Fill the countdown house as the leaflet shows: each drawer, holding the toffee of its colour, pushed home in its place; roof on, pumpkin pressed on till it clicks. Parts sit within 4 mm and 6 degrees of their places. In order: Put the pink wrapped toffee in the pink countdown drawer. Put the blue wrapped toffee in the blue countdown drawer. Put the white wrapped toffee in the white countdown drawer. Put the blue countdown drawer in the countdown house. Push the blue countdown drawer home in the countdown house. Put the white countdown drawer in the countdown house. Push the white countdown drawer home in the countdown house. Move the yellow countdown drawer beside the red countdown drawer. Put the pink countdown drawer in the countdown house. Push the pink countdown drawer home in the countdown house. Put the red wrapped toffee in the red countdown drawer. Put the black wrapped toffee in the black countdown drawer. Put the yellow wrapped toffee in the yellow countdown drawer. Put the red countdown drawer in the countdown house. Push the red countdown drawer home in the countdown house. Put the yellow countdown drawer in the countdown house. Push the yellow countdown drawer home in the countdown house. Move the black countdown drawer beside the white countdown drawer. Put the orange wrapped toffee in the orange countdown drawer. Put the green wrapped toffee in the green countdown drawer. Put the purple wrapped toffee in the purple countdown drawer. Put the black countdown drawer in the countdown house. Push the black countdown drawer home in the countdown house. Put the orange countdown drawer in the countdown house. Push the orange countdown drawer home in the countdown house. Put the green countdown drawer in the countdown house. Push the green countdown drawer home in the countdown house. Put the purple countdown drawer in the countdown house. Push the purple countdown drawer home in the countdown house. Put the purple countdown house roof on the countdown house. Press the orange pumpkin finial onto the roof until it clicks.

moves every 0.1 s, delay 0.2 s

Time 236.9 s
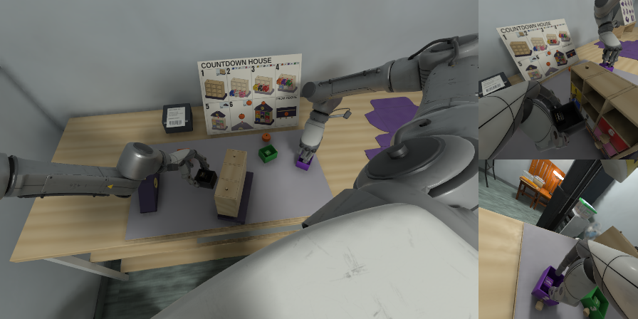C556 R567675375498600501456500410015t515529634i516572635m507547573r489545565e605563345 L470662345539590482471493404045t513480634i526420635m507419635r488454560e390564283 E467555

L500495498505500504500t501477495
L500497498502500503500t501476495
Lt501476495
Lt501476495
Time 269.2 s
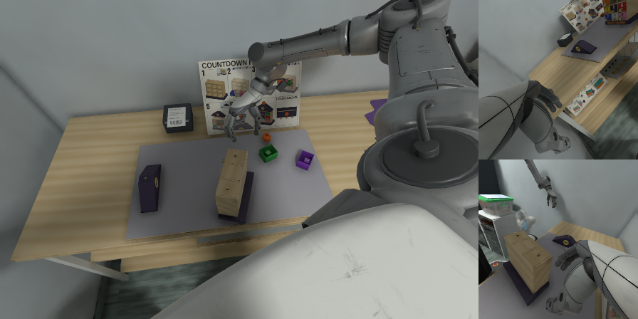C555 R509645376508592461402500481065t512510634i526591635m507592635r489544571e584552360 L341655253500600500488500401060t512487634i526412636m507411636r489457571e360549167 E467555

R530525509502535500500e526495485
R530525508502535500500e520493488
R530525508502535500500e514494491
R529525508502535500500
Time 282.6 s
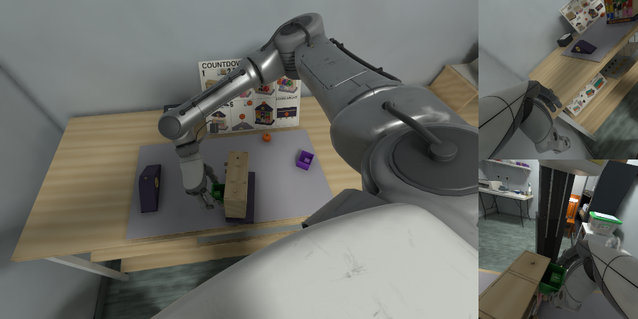C555 R485652325539592498493500400045t514520634i525580635m507581635r489546561e537564366 L341655253500600500488500401060t512487634i526412636m507411636r489457571e360549168 E467555

Rt497524494
Rt498517497i500492499m500493499
Rt499505500i500498500m500498500
R502500500t500499500i500501500m500501500
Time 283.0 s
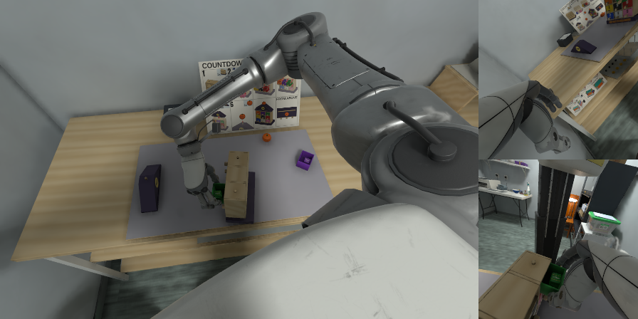C555 R485652325539592497492500400045t514520634i525580635m507581635r489546561e538564367 L341655253500600500488500401060t512487634i526412636m507411636r489457571e360549168 E467555

hold
R502500499t500500499i500501500
Rt500499500i500501500m500501500
R499499500t500497500i500503500m500503500
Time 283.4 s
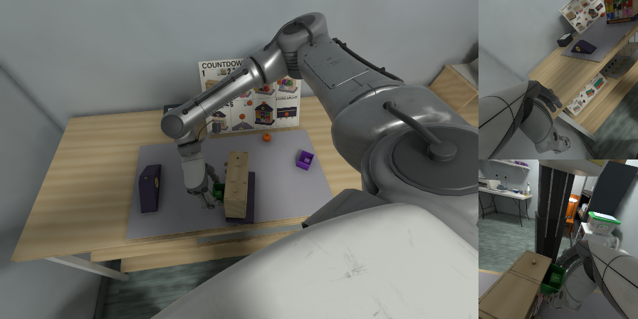C555 R485652325539592497492500400049t513517634i526582636m507582636r489546561e538564367 L341655253500600500488500401060t512487634i526412636m507411636r489457571e360549168 E467555

R491498500500499499500t499494500i500507500m500507500r500499503
R483498499500498498500t499496500i500506500r500498506
R474497500500497498500r500497507
R471496503500497497500m500501500r500499506e465501493
R478496510500497498500t500501500r500500505
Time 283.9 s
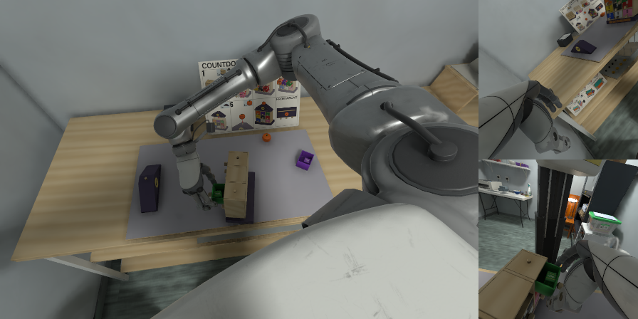C555 R481652325540591498494500400059t512513634i526588636m507588636r489545563e533565366 L341655253500600500488500401060t512487634i526412636m507411636r489457571e360549168 E467555

R489497516500498499500
R503499516r500500502
R513500513
R516499507
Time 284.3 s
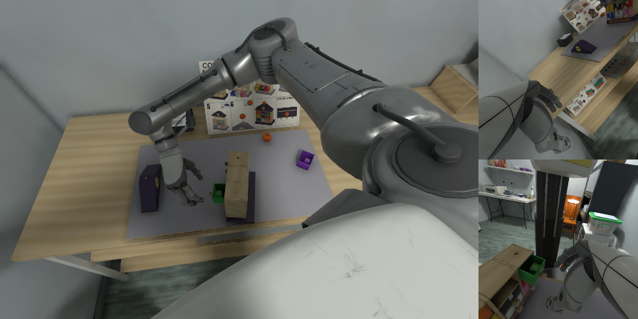C555 R472650330544590499498500400060t512513634i526589636m507589636r489544570e523565364 L341655253500600500488500401060t512487634i526412636m507411636r489457571e361549168 E467555

R516499501
R515499499
R516499499
R518500498e511495503
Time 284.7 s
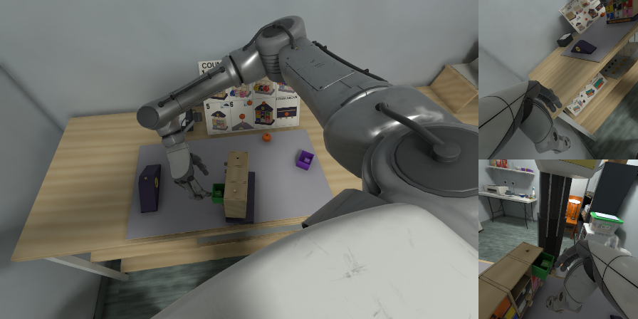C555 R477651333543590499498500400060t512513634i526589636m507589636r489544571e527564365 L341655253500600500488500401060t512487634i526412636m507411636r489457571e360549167 E467555

R519500498
R516499499
R513499499
R509499499
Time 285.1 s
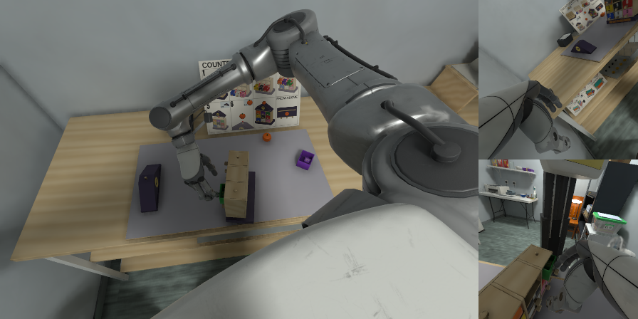C555 R484650332543590499498500400060t512513634i526589636m507589636r489544571e533562366 L341655253500600500488500401060t512487634i526412636m507411636r489457571e360549167 E467555

R505499499
R503500499
hold
hold
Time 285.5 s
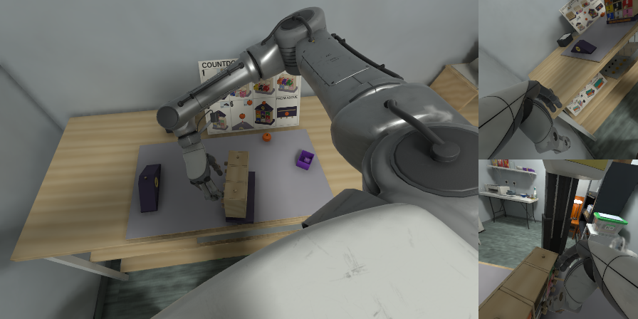C555 R487650332543590499498500400059t512513634i525588636m507589636r489544571e536562367 L341655253500600500488500401060t512487634i526412636m507411636r489457571e360549167 E467555

R502499500
R497499500
R492498501500500500500
R490491503500502500500
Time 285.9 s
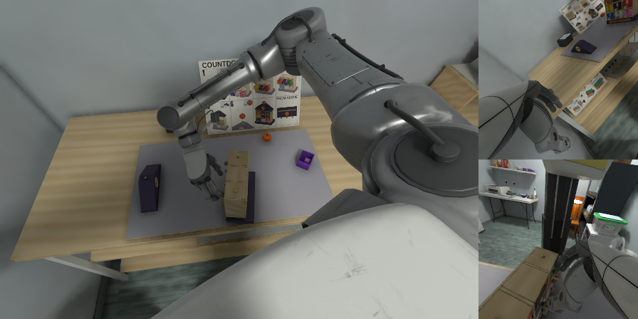C555 R487650332544590499498500400059t512513634i525588636m507589636r489544571e537562367 L341655253500600500488500401060t512487634i526412636m507411636r489457571e360549167 E467555

R494482506500506500500t500498500i500502500m500501500
R510473513500514501500t499497500i500503500m500503500
R530469519500521501500e551474505
R546474525500528502500e571473500
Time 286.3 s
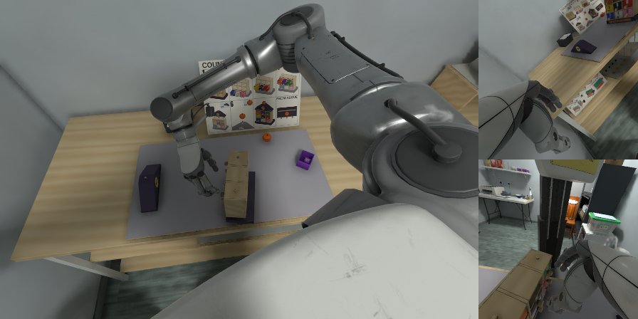C555 R484645334544590496491500400061t512513634i526590636m507590636r489544571e536560367 L341655253500600500488500401060t512487634i526412636m507411636r489457571e361549168 E467555

R554483528501533502500e581475493
R557493530501535501500e577481486
R557500530500535501500e571486479
R555508529500535501500e563489475
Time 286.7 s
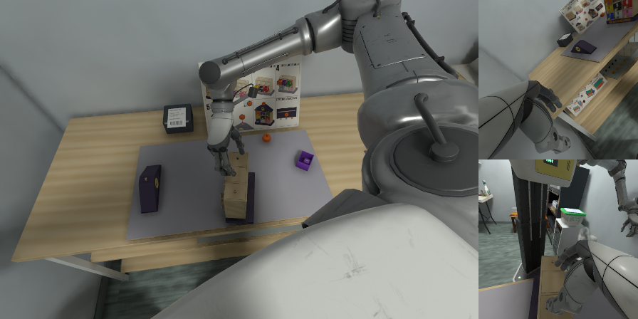C555 R503636345535591479449501414065t512510634i526592636m507592636r489544571e565548366 L341655253500600500488500401060t512487634i526412636m507411636r489457571e360549167 E467555

R555517528501534501500e555494473
R554523527502532501500e544497475
R552528526502531501500e533500479
R550531525501531500500
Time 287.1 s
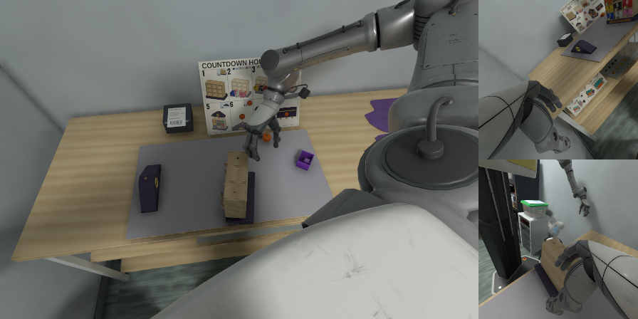C555 R526641357519592465412500452065t512510634i526592636m507592636r489544571e594543355 L340655253500600500488500401060t512487634i526412636m507411636r489457571e360549168 E467555

R550532524501530500500
R549532524502530500500
R549532524503530500500e521516483
R548531522502529500500e522523481 Le499502502
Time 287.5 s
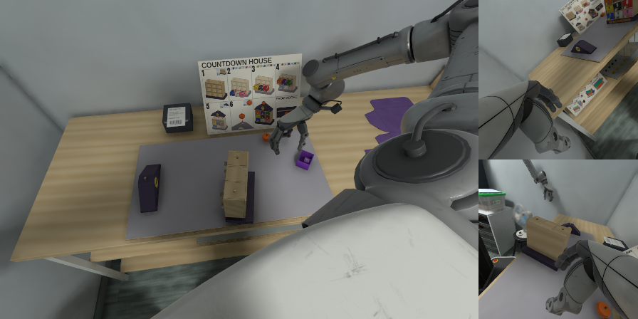C555 R547654368501592462400500497065t512510634i526592636m507592636r489544571e607544346 L340655253500600500488500401060t512487634i526412636m507411636r489457571e359549168 E467555

R544529520502527499500e520526480 Le499502500
R532522514502520499500e515521484
R519513508502512500500e508514491
R508507504501507500500e505509494
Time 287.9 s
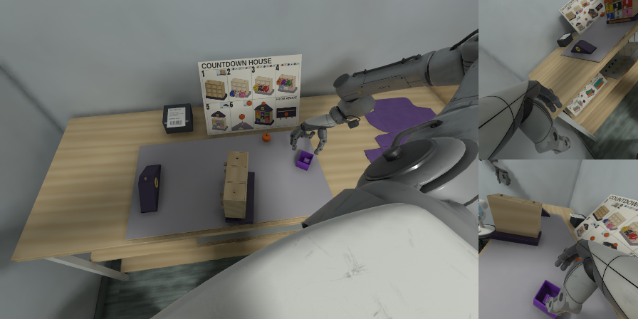C555 R567668378487593466408501538065t512510634i526592636m507592636r489544571e615554338 L340656253500600500488500401060t512487634i526412636m507411636r489457571e359550167 E467555

R502502501e503504496
hold
R500500499
hold
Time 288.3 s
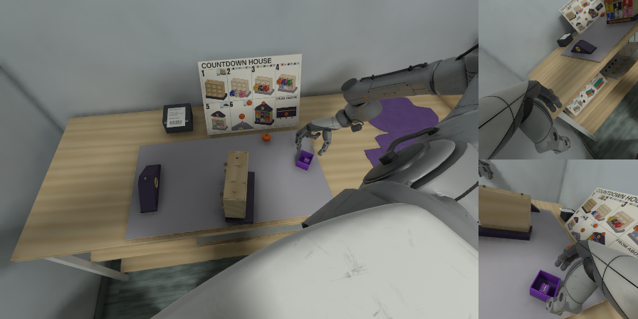C555 R570670380484594468412501547065t512510634i526592636m507592636r489544571e618557335 L340655253500600500488500401060t512487634i526412636m507411636r489457571e359550167 E467555

hold
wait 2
R499499499
hold
R499499498
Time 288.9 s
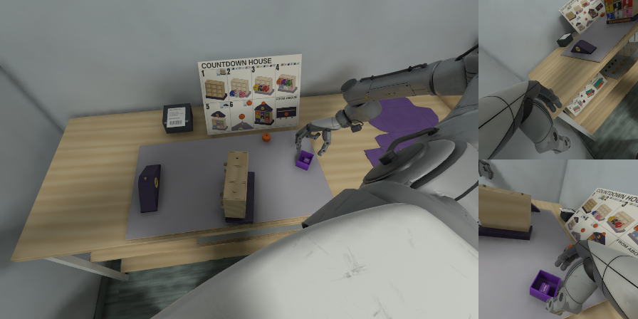C555 R570671380484594469411501546065t512510634i526592636m507592636r489544571e618558335 L340655253500600500488500401060t512487634i526412636m507411636r489457571e359550167 E467555

hold
hold
R500505499
R500512499500501501500t500502500i500499500m500498500e500517498
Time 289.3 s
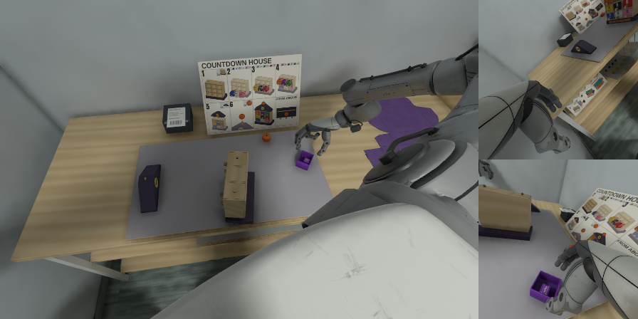C555 R570671380484594469411501546065t512510634i526592636m507592636r489544571e618557335 L340655253500600500488500401060t512487634i526412636m507411636r489457571e359550167 E467555

R500520499t501506500i500496500m500495500e500525496
R501523499e500527494
R500518499t501505500i500496500m500495500e499521496
R500511499t501504500i500495500m500494500e499513497
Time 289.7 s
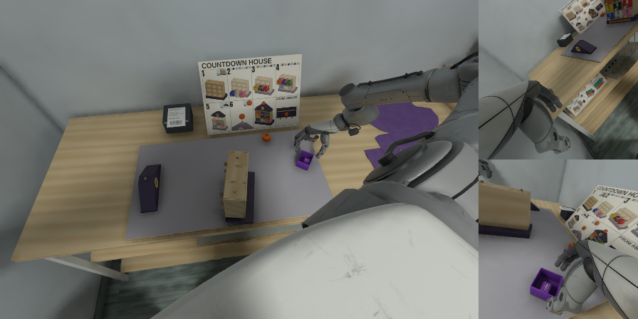C555 R569676380483593468412500547062t512512634i526590636m507590636r489544571e618563334 L340655253500600500488500401060t512487634i526412636m507411636r489457571e359550168 E467555

Ri500495500m500494500
R501501499t501503501i500495500m500494500
Rt501503501i500494500m500494500
Rt500499500i500494500m500499500
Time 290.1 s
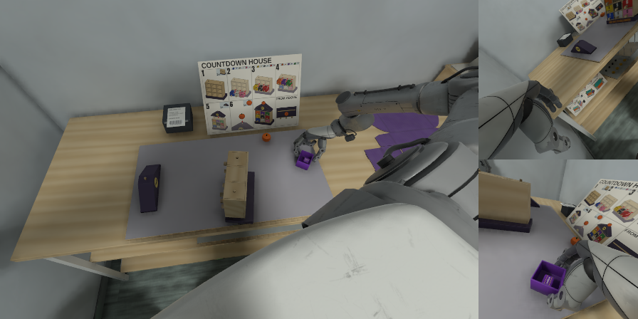C555 R569681380483593468412500547050t513518634i526584636m507583636r489544571e618570333 L340655253500600500488500401060t512487634i526412636m507411636r489457571e359550167 E467555

R500499499t500501499i500499499m500498499
Rt501511498i499497499m500495498r500500499
Rt502521496i499494498m499491497r500500497
Rt502526495i499489499m499488497
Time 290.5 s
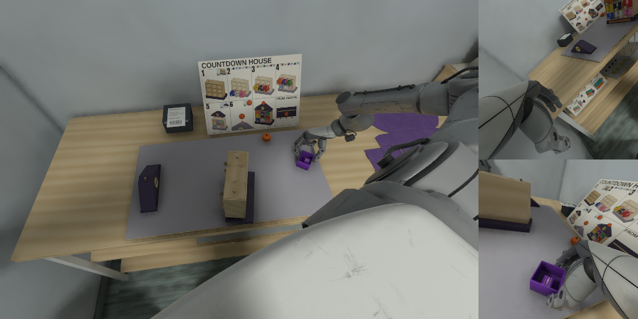C555 R569681380483593469412500547048t513516634i526580636m507581636r489544571e618570333 L340655253500600500488500401060t512487634i526412636m507411636r489457571e359550167 E467555

R500498499t502524495i499489498r500500497
R500494499t502524495r500500497
R500488499t502523495i499489498r500500497e504494497
R497480498499498500500t502524495m500488496r500500497e505490497
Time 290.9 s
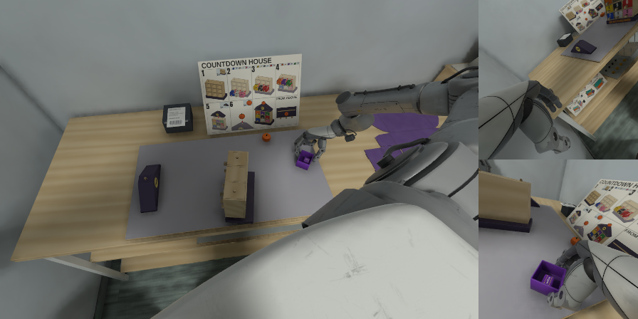C555 R569681380483593469412500547045t513519634i525580635m507580635r489544568e618570333 L340655253500600500488500401060t512487634i526412636m507411636r489457571e359550167 E467555

R491474495498494501500t501524495r500501497
R479471491499487501500t501524495r500501497
R469470487500481500500t501524495r500501497
R460469483499476500500t501524495
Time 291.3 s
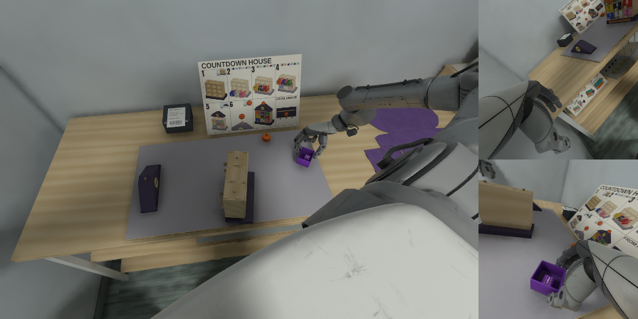C555 R567674379484593467410500543045t513519634i525580635m507580635r489544564e620565332 L340655253500600500488500401060t512487634i526412636m507411636r489457571e359550168 E467555

R455467481499473500500t501524495r500501498
R453465481500472500500t501524495e484495517
R453465480500472500500t501524495r500502499e480497520
R453465479499472500500t501524495e477502521
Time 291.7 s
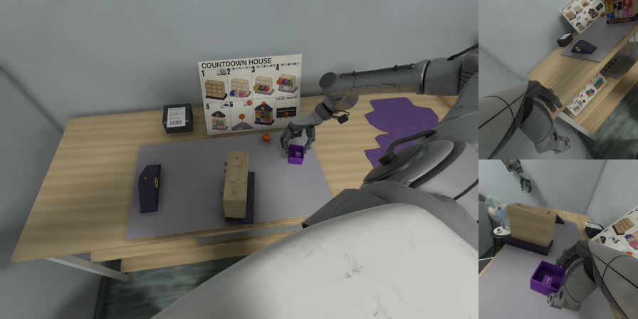C555 R551660372496593463401500510045t513519634i526580635m507580635r489545561e617560336 L340655253500600500488500401060t512487634i526412636m507411636r489457571e359550168 E467555

R452465479499471500500t501524495e474506522
R451466479499471500500t501524495e467510525
R451469479499471500500t501524495e460513527
R449474478499469500500t501524495
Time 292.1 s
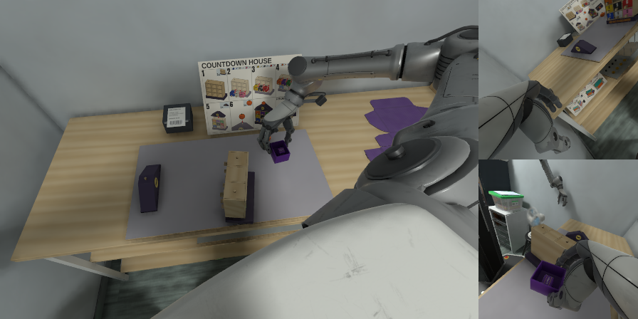C555 R531645364513593465405501467045t513519634i526580635m507580635r489547560e608559345 L340655253500600500488500401060t512487634i526412636m507411636r489457571e360549167 E467555

R447481476499468500500t501524495
R445489475500467500500t501524495
R444495474500466500500t501524495
R444501474499467500500t501524495e418515518
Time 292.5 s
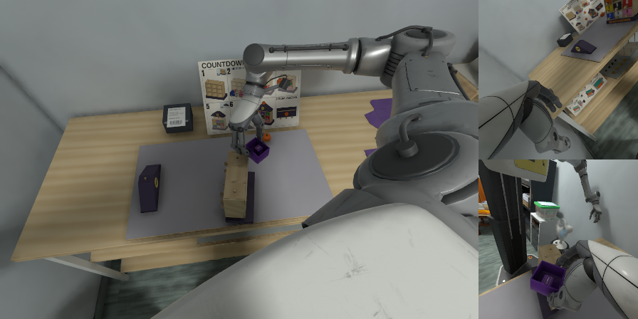C555 R509634355527593474431501428045t513519634i526580635m507580635r489547560e588566357 L340655253500600500488500401060t512487634i526412636m507411636r489457571e360550167 E467555

R447506475500468500500t501524495e418510511
R455516478500472500500t501524495e426514502
R465525481500477501500t501524495
R481530487500484500500t501524495
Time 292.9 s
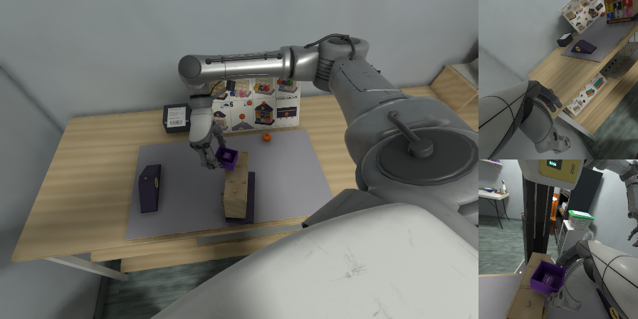C555 R485635345537593491475500403045t513519634i526580635m507580635r489547560e554573364 L341655253500600500488500401060t512487634i526412636m507411636r489457571e360549167 E467555

R495531493501491499500t501524495
R504525496501496496500t501524495
R507516498500498493500t501524495
R505509498500500493500t500524495
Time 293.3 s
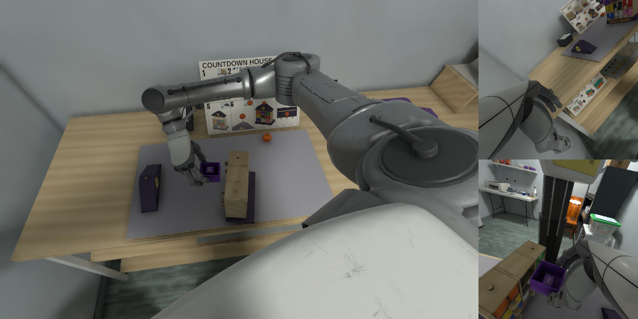C555 R475647340539592500500500400045t513519634i526580635m507580635r489547560e536581362 L341655253500600500488500401060t512487634i526412636m507411636r489457571e361549167 E467555

R502504499501500495500t500524495
Rt500524495
R502500499t500524495
Rt500524495
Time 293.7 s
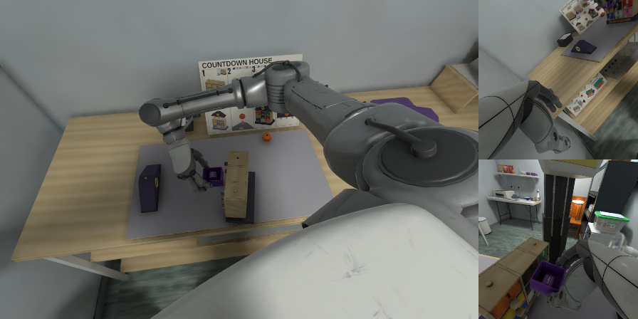C555 R477652339548588501502500400045t513519634i526580635m507580635r489547560e531584360 L341655253500600500488500401060t512487634i526412636m507411636r489457571e360549167 E467555

Rt500524495
R501499500t500524495
Rt500524495
Rt500524495
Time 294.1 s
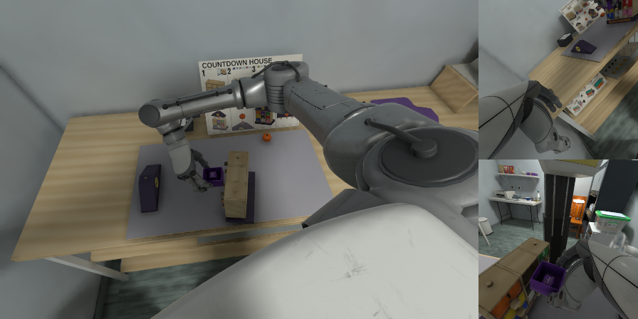C555 R477652339548588501502500400045t513519634i526580635m507580635r489547560e531584360 L341655253500600500488500401060t512487634i526412636m507411636r489457571e360549167 E467555

Rt500524495
R503499500t500524495
Rt500524495
Rt500524495
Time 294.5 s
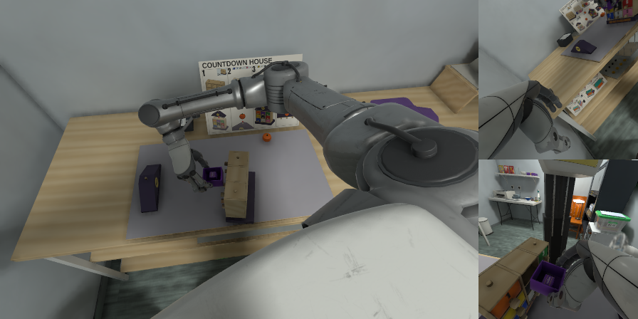C555 R477652339548588502502500400045t513519634i526580635m507580635r489547560e531584360 L341655253500600500488500401060t512487634i526412636m507411636r489457571e360549167 E467555

Rt500524495
Rt500524495
Rt500524495
R503499499500500499500t500524495
R505498500499501497500t500524495
R506498500499501497500t500524495
R507499499t500524495
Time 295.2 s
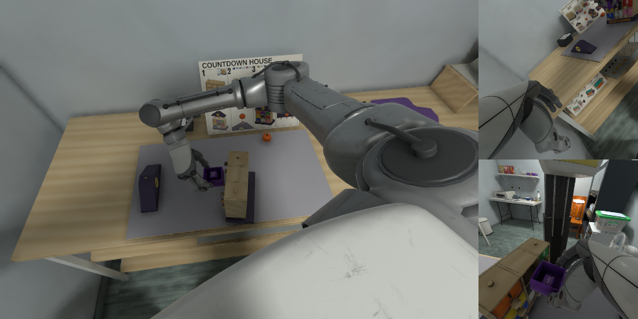C555 R478652339549587501502500400045t513519634i526580635m507580635r489547560e532584360 L341655253500600500488500401060t512487634i526412636m507411636r489457571e360549167 E467555

R506502498t500524495
R504507497t500524495
R504507496t500524495
R505502497500500502500t500524495
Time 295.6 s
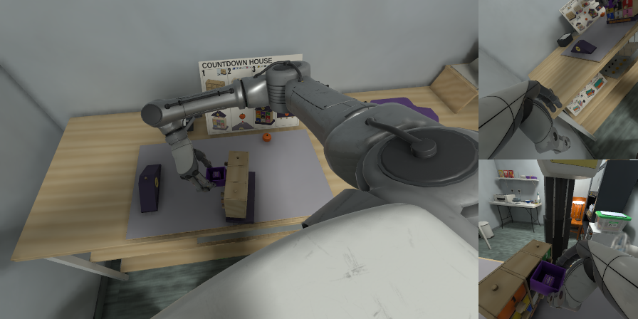C555 R480652339551586500501499400045t513519634i526580635m507580635r489547560e533584360 L341655253500600500488500401060t512487634i526412636m507411636r489457571e360549167 E467555

R507498499500501504500t500524495
R508495500500502505500t500524495
R510494501500503506500t500524495
R510495502500504507500t499524495
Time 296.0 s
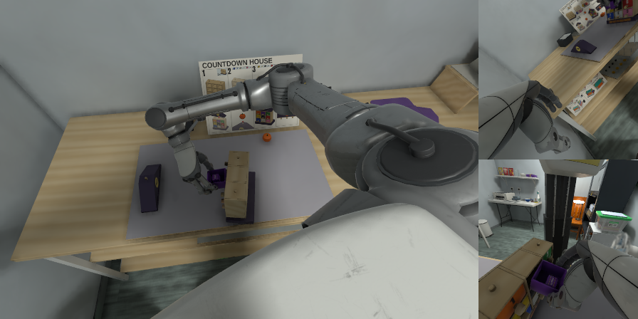C555 R481654338549587500501500400044t513519634i526579635m507580635r489547560e536585360 L341655253500600500488500401060t512487634i526412636m507411636r489457571e361549167 E467555

R511496502500505506500t499524495
R510496502500504505500t499524495
R508497502500503503500t499524495
Rt499524495
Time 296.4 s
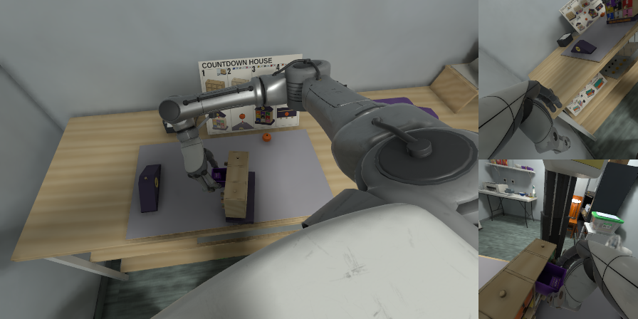C555 R484652338541591498496500400044t513519634i525579635m507580635r489547560e545584361 L341655253500600500488500401060t512487634i526412636m507411636r489457571e360549167 E467555

R502499500t499524495
Rt499524495
Rt499524495
Rt499512498i500495499m500494499
